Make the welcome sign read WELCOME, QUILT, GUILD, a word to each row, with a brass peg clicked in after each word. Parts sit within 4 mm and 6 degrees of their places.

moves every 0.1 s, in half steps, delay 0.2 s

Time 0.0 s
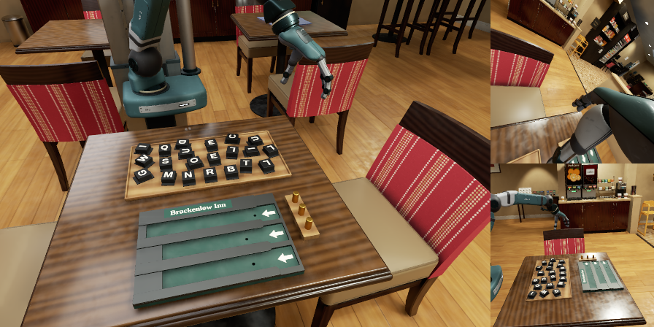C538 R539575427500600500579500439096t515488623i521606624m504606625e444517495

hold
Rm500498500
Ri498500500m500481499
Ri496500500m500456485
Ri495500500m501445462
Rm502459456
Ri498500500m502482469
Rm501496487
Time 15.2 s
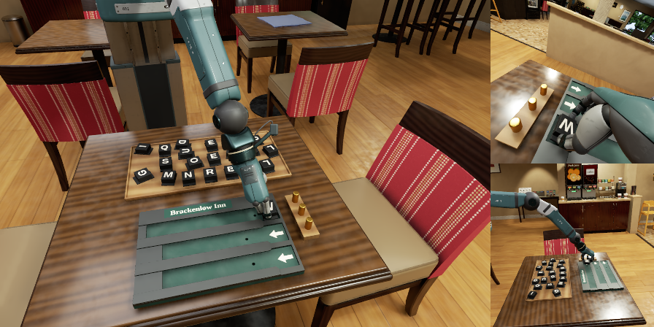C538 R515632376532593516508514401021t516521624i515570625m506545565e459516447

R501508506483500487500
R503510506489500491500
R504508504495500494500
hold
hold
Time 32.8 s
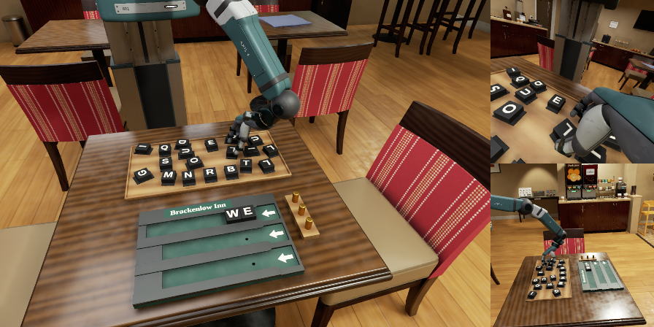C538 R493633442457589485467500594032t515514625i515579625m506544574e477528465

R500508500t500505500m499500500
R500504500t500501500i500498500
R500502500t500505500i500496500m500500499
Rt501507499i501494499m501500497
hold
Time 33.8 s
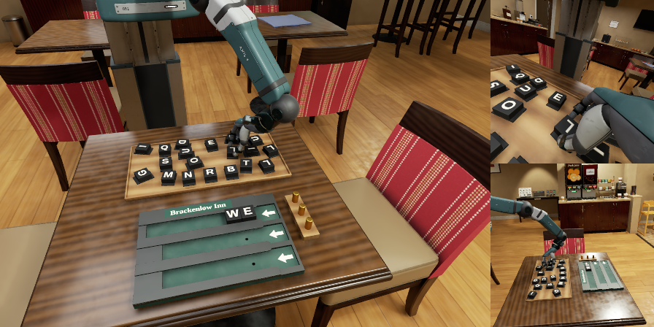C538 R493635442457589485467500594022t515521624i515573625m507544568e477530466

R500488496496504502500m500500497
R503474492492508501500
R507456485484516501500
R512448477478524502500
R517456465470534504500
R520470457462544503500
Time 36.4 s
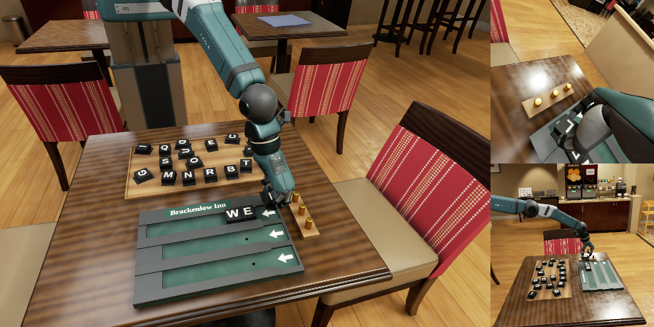C538 R519625378489595527548530417022t515521624i515573625m507544565e461529450

hold
hold
R502508500500502500500
R502516500502504498500e491564515
R500520504e489566517
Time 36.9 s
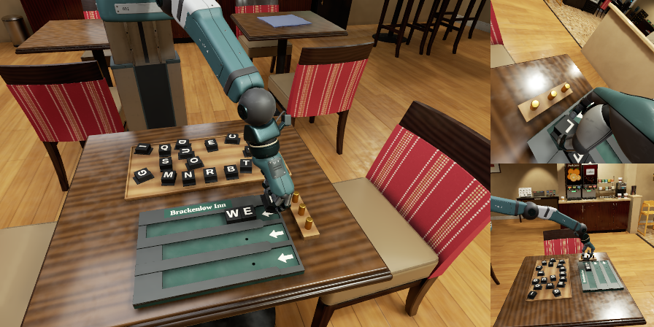C538 R519626377490596527547528416022t515521624i515573625m507544565e461531451

R498516504e493540511
Re498516506
R500502502500500500500
hold
R500500500
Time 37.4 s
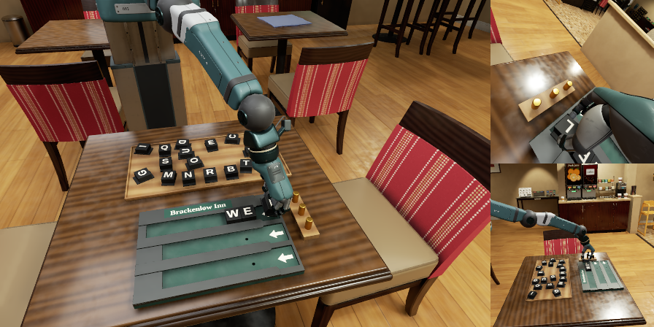C538 R519630378491596528546529416022t515521624i515573625m507544565e459541453

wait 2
R502500496494500496500e511440483
R498498500489500493500
R496492504487500491500
R494494505487500491500
R496496504487500491500
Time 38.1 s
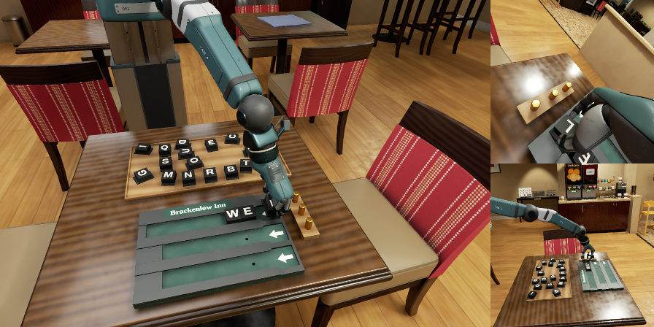C538 R519630378494597523547523415022t515521624i515573625m507545565e461525450

R496496502487500491500
R498496502487500491500
R498494502485500489500
R496494502483500487500
R496500502487500491500
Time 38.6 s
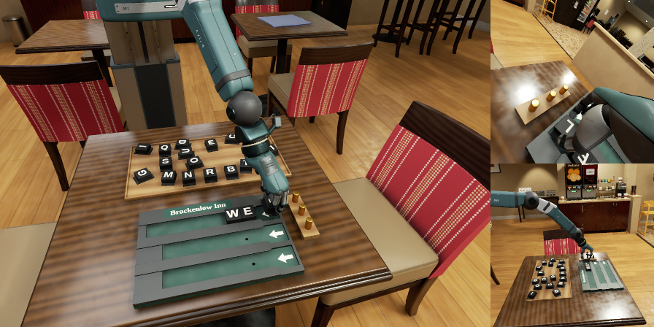C538 R518629378503599511548508413022t515521624i515573625m507545565e462514449

R498508502494500496500
R500514500t502506499
R500514500
R500510500
R500506504
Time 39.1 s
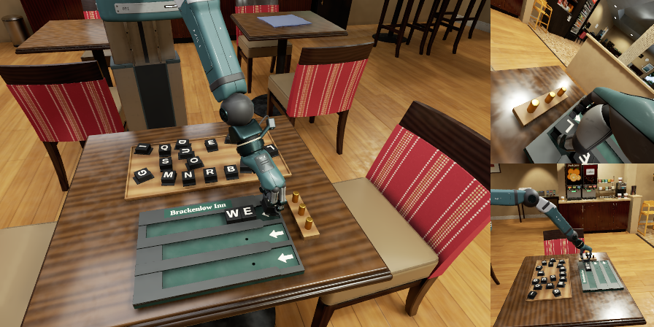C538 R518630378508600504548499412022t516521624i515573625m507545565e462514449

R500502504
R500500504502500502500
R498502502506500504500
R500504498509500507500
R498506496509498509500
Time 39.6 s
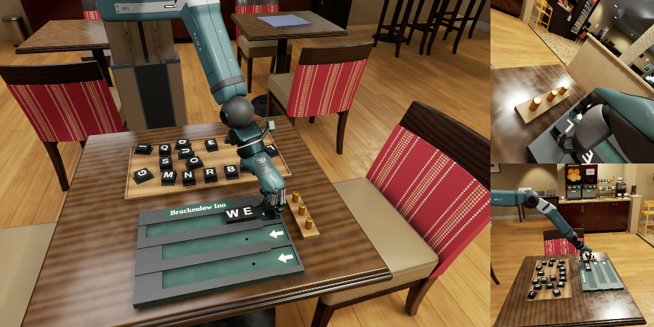C538 R518631378507600505548501412022t516522624i515573625m507545565e462515449

R496506496505496508500
R492506497t500504500
R492506497496498500500
R492506499492498497500
R492506499490498495500
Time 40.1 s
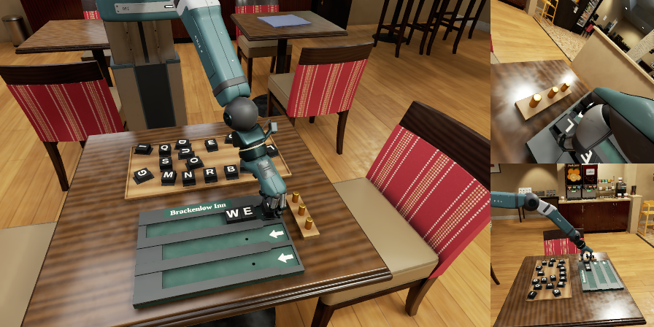C538 R517632377502600509550506413022t516522624i515573625m507545565e461518449

hold
hold
R494502500502502500500
R490500497504502502500t499505499
R488498497
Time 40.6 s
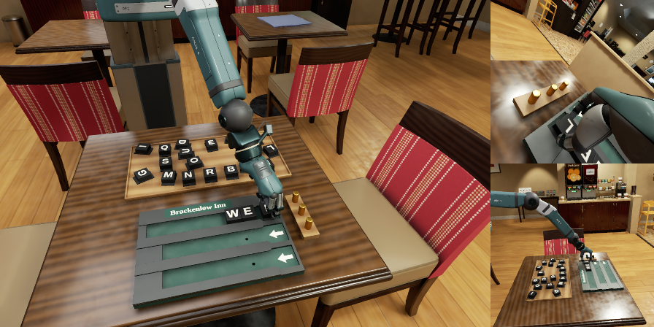C538 R516633377504600505550502413022t516521624i515573625m507545565e461517448

R486496497502500502500
R472496494500500502500
R461498491498500504500
R457498490498500504500
R460500493498500504500
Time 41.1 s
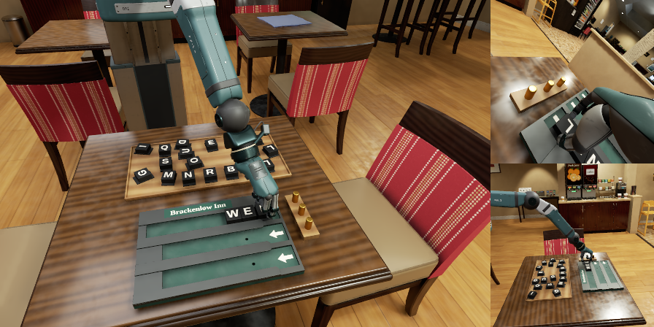C538 R511633376502600506549504413022t516522624i515573625m507545565e459515447

R472498494
R480498496500500504500
R488498497
hold
R498500500500500500500
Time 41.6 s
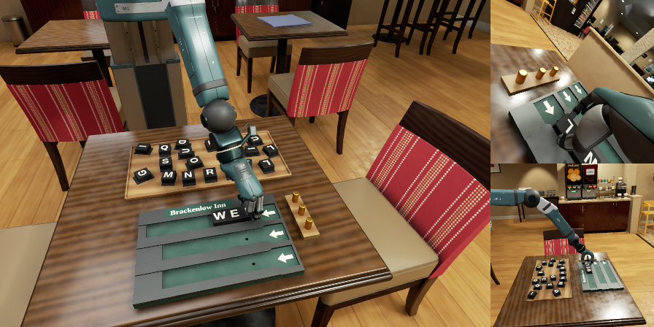C538 R503633374499600504549504413022t516521624i515573625m507545565e456512445

hold
Ri500495500
Rt500501500i500498500
R502498502t500499500i500501500
R502492502t500497500i500503500
R502484504500498500500t500495500i500505500
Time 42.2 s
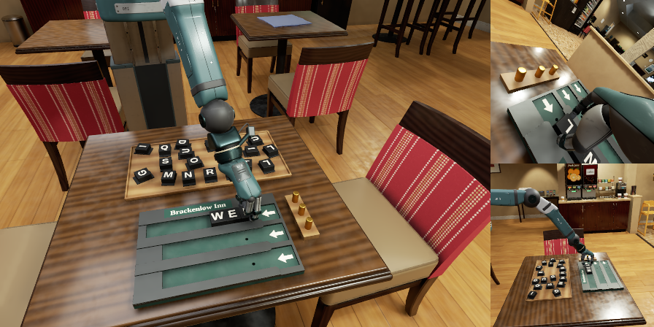C538 R503633374499600504549504413023t516521624i515573625m507545565e456512445

R499478518498496502500t500494500i500506500m500499504
R497474536496490504500i500503500m500500506
R493482562494484505500m500499507
R489490585491478507500m500500505
R486498615487470509500m500500503
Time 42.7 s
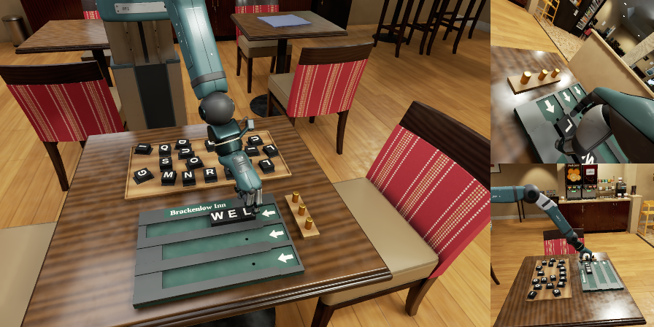C538 R503628379498600502554503416032t515515624i515579625m507544569e458502446

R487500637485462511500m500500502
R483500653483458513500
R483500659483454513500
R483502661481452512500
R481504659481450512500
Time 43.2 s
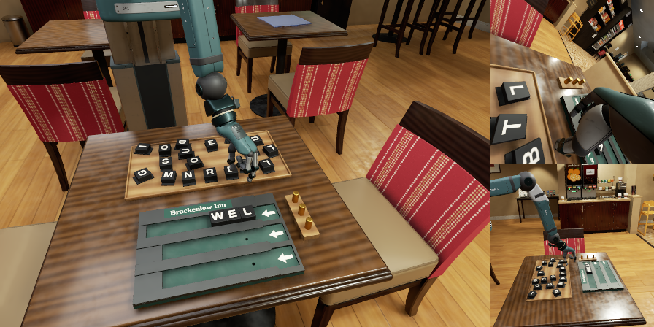C538 R498627412491599486577498436032t515514624i515579625m507543574e465489454

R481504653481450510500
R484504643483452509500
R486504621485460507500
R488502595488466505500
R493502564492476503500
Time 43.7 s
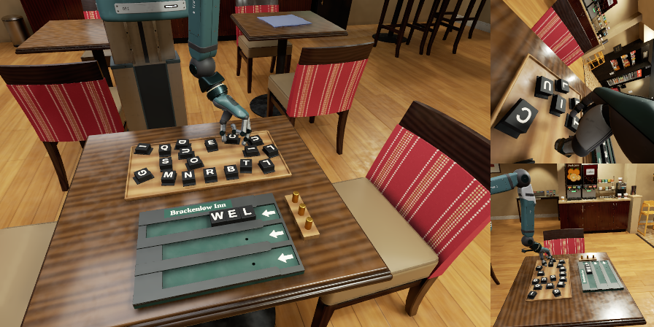C538 R493627449492593465597499474032t515514624i515579625m507543574e477490466

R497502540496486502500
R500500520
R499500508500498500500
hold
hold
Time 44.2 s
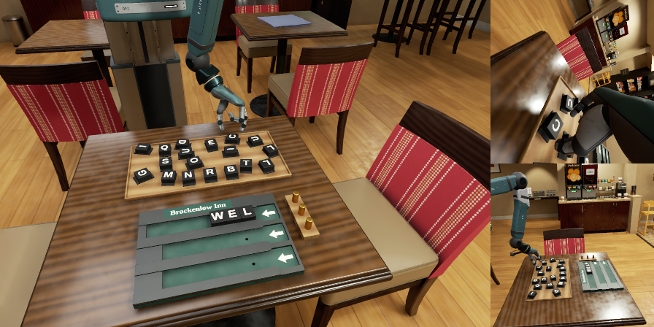C538 R492627461496591459599500489032t515514624i515579625m507543574e482492471

R502510498
R502520500t500501500
R502526500t500505500i500495500m500500499
R502526500t500504500i500496500m499500500
R500520500t500504500
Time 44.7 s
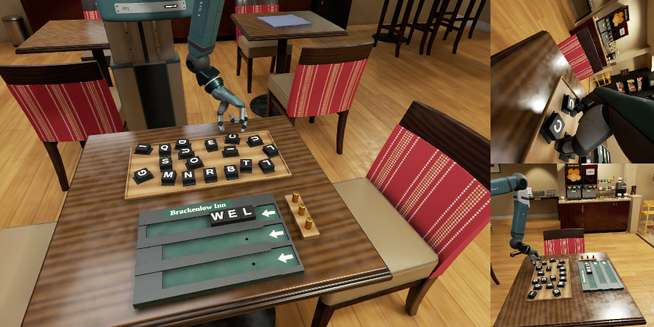C538 R492631461496591459599500489030t516516624i515578625m507543574e482496470

R500514500t500504500i500496500m500500501
R500508500t500504500i500496500
Rt500504500i500496500
R500502502t500504500i500496500
Rt500501500i500499500
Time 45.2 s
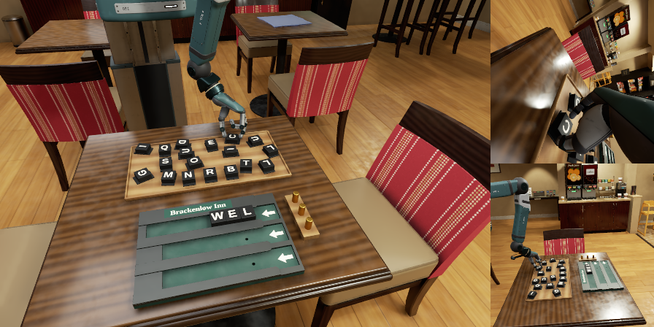C538 R492634461496591459599500489021t515522625i515572625m506543574e483499470

R500500500t500504499i501496499m500500498
Rt501506499i501494499m500500497
Rt501507499i501493499m500500497
Rm500500497
Rm500500497
R500502498504504500500i500494499m500500497
R500502496510512499500m500500497
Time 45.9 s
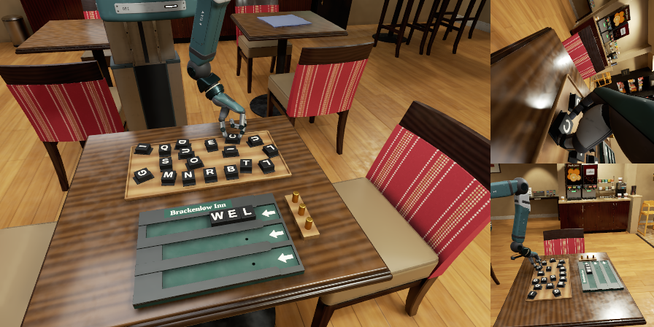C538 R492634461496591459599500489020t515522624i516571625m506543570e483499470

R503500492520524496500
R503500488529536494500m500500497
R501500486535546491500
R501500486535554485500
R499500488536558481500m500501499
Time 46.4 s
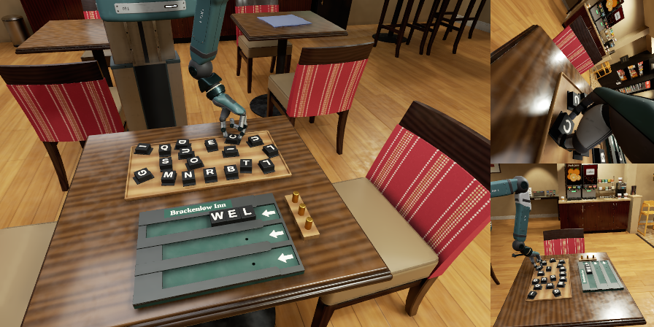C538 R493634460492597476595500470020t515522624i515571625m506543566e480495468

R497500488534558479500
R497502492528554476500
R495502494524548478500
R494502496518536481500
R496500498509522489500
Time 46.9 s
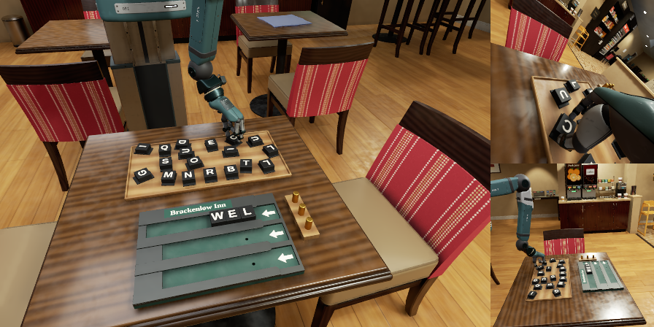C538 R493635459507600506569500428020t515522624i515571625m506544565e478496464

R498488500504510494500
R500476496
R503462482500504500500
R509456467502506500500
R515464443504512500500
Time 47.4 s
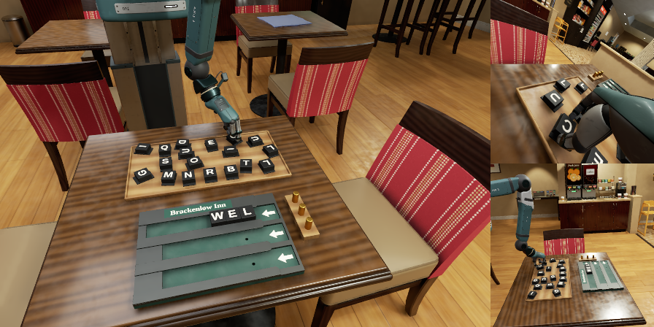C538 R493631458515598511558500419020t516522625i515571625m506544565e476492463

R523476418504516500500
R529490392504518500500
R535496370506522500500
R538500359508522501500
R538500353506522500500
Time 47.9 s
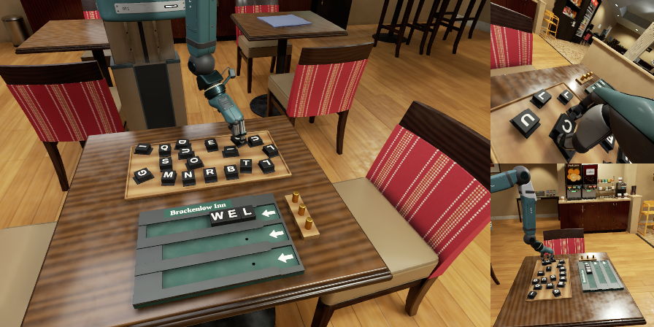C538 R499625438516598513547503412020t516522625i515571625m506544565e469485458

R536500350506520500500
R536498350506518500500
R534498358506518500500
R531500370504516498500
R525504390504512498500
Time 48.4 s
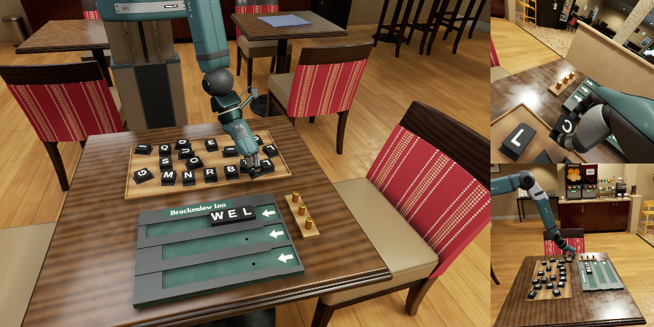C538 R509625401518597517530511405020t516522625i515571625m506544565e463495450

R519508415502508500500
R513510443500506500500
R509508465500504498500
R503506482
hold
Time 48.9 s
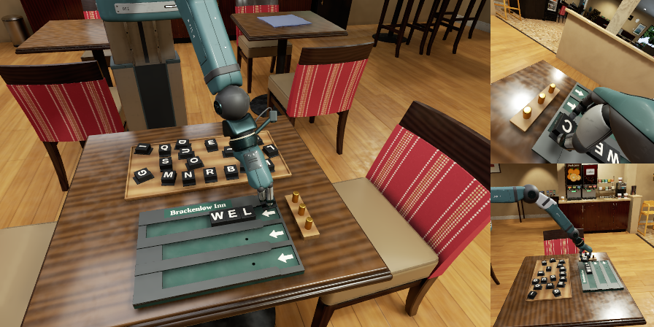C538 R515626378520596518522514403020t516522625i515571625m506544565e460511447

hold
hold
R500510500500502500500
R498518500502504498500
R498522500
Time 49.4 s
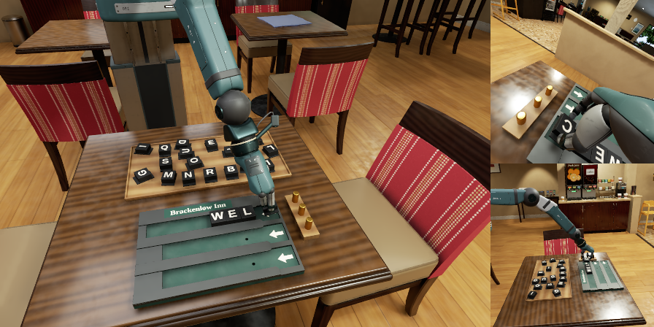C538 R515628377521596518520514403020t516522625i515571625m506544565e460512447

R500516498
R500510498
R500504498
R500502496498500500500
R500502496494500498500
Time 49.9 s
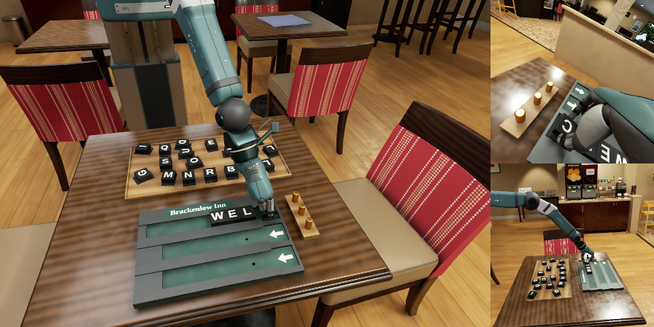C538 R515631376521596519519514403020t516522625i515571625m506544565e460517447

R498504500491500493500
R498504504487500491500
R500508506485500489500
R503510506487500489500t499507498
R504508504493500493500
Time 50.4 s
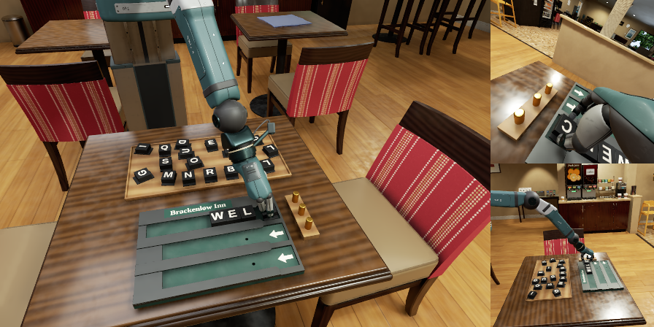C538 R516632377528596509520503402021t516522625i515570625m506544565e460515447

R504508502
R498504500
R490502499500500500500
R486498499
R484496497500500502500
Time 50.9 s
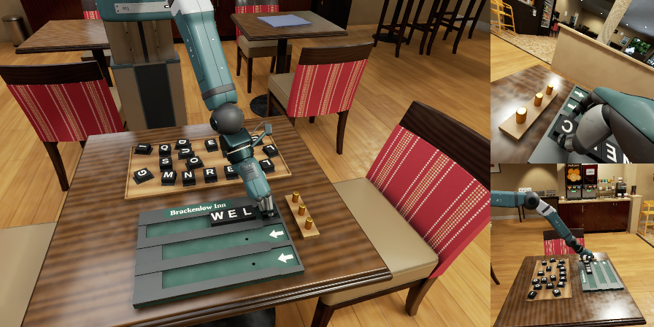C538 R515633377530595506520500402021t515522624i515570625m506544565e460516447

R472498494500500504500
R461500491500500506500
R457500490500500506500
R462500493500500506500
R470500494
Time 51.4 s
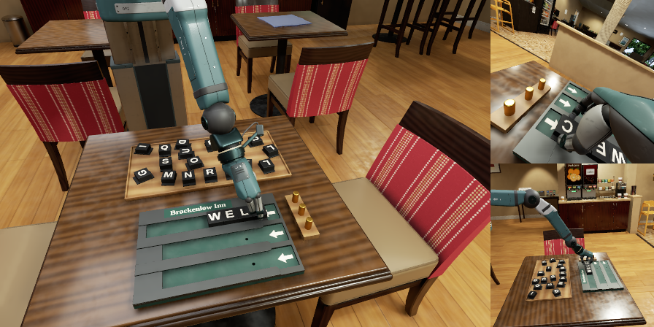C538 R507633375526596506520500402021t515522624i515571625m506544565e457513445

R480500496
R490500497500500502500
hold
R498500500
hold
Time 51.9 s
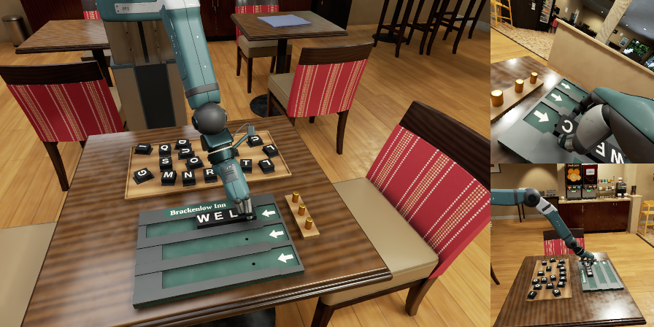C538 R503633374524597506520501402021t515522624i515571625m506544565e455512444

hold
Rt501505499i501496499
R502498500t500502500i500499500
R502492500t500499500i500501500
R500484504t500496500i500503500
R489476515t500495500i500505500
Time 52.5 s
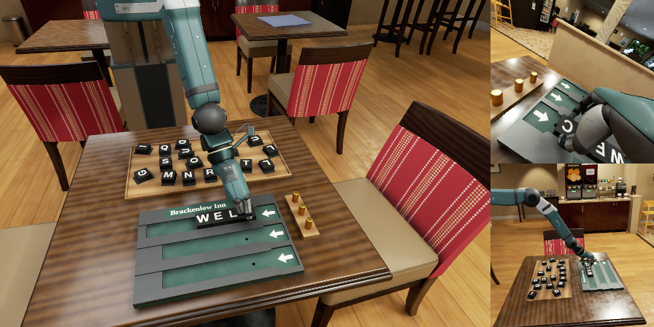C538 R503633374524597506520501402021t515522624i515572625m506544565e455511444

R478474528500502498500t500494500i500507500m500499504
R462482547500506496500i500505500m500500506
R448492566500508494500m500500506
R435498587500510494500m500500505
R423500602500510494500m500500504
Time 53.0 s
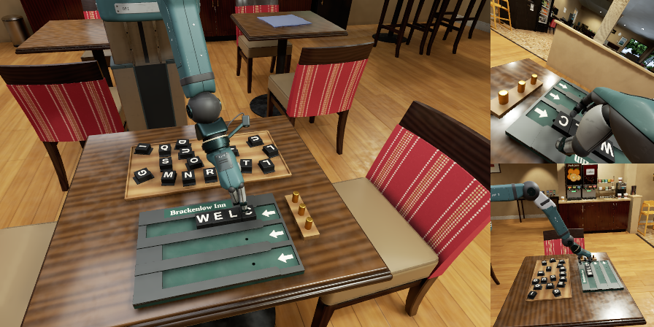C538 R497628382526596505517500401031t515515624i515579625m506544569e454500444

R419502608500512494500
R419502608502512494500
R421502606502512494500
R423502604500514494500
R434502589500512494500
